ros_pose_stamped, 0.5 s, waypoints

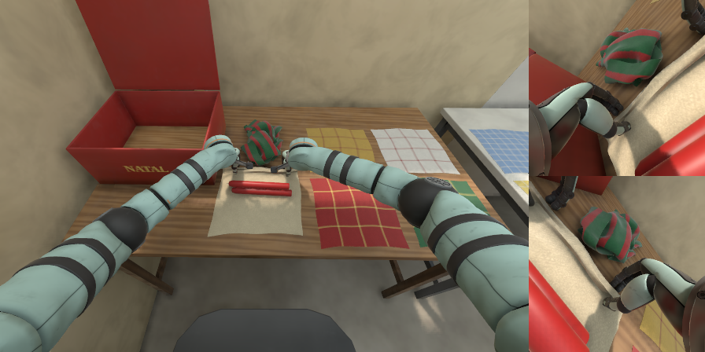R 618 -79 812, 0 0 -100, 99 12 0, 21, tips 13 22 105, 17 56 105, 3 56 105. L 629 102 812, 0 0 -100, -100 4 0, 21, tips 12 -22 104, 17 -56 105, 3 -56 105. Base. Head 0 46. Camera 120 0 1397, 63 0 -78, 0 -100 0
right_pose: {position: {x: 0.6177, y: -0.0788, z: 0.8124}, orientation: {x: -0.665, y: -0.747, z: -0.001, w: 0.001}}
right_gripper: {position: 0.0208}
right_thumb: {thumb_x: 0.0125, thumb_y: 0.0225, thumb_z: 0.1046}
right_index: {index_x: 0.0174, index_y: 0.0560, index_z: 0.1055}
right_middle: {middle_x: 0.0030, middle_y: 0.0558, middle_z: 0.1049}
left_pose: {position: {x: 0.6295, y: 0.1021, z: 0.8121}, orientation: {x: -0.692, y: 0.721, z: -0.001, w: 0.000}}
left_gripper: {position: 0.0215}
left_thumb: {thumb_x: 0.0124, thumb_y: -0.0222, thumb_z: 0.1041}
left_index: {index_x: 0.0174, index_y: -0.0563, index_z: 0.1053}
left_middle: {middle_x: 0.0034, middle_y: -0.0563, middle_z: 0.1053}
base: {forward: 0.0000, left: 0.0000, turn_left: 0.000}
head: {pan: 0.001, tilt: 0.799}

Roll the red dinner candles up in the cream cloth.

right_pose: {position: {x: 0.6129, y: -0.0803, z: 0.8099}, orientation: {x: -0.665, y: -0.747, z: 0.000, w: 0.001}}
right_gripper: {position: 0.0027}
right_thumb: {thumb_x: 0.0126, thumb_y: 0.0315, thumb_z: 0.1037}
right_index: {index_x: 0.0174, index_y: 0.0451, index_z: 0.1048}
right_middle: {middle_x: 0.0030, middle_y: 0.0470, middle_z: 0.1050}
left_pose: {position: {x: 0.6233, y: 0.1026, z: 0.8087}, orientation: {x: -0.692, y: 0.721, z: 0.000, w: -0.001}}
left_gripper: {position: 0.0066}
left_thumb: {thumb_x: 0.0124, thumb_y: -0.0285, thumb_z: 0.1052}
left_index: {index_x: 0.0174, index_y: -0.0481, index_z: 0.1057}
left_middle: {middle_x: 0.0034, middle_y: -0.0472, middle_z: 0.1055}
base: {forward: 0.0001, left: 0.0002, turn_left: 0.000}
